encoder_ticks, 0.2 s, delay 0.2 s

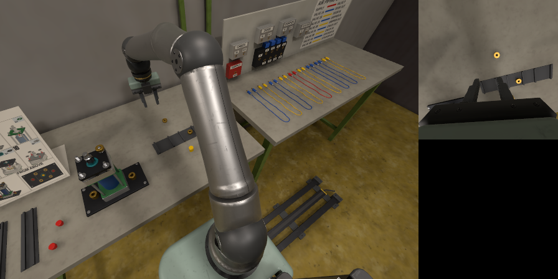R joints 14 39 23 77 -15 67 19, 645 -2 170, 0 0 -100, -16 -99 0, 39. Torso joints 533. Base. Camera -3 110 679, 53 -33 -78, -53 -85 0
2213,2491,2311,2920,1874,2814,2265,39,533,0,0,2048

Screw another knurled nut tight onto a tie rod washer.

2264,2588,2356,2881,1799,2776,1929,39,533,0,0,2048
